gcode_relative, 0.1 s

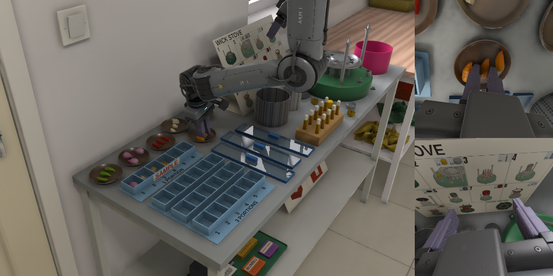R 349 -277 255, 48 -7 -87, 8 -99 12, 94. L 359 151 23, 1 -22 -97, 4 -97 22, 16. Base. Camera -356 1075 739, 51 -67 -53, -80 -60 0

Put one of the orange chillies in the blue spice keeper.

T2 G91 G1 X0.0 Y0.1 Z0.0 A-0.5 B0.0 C0.0 S12.9
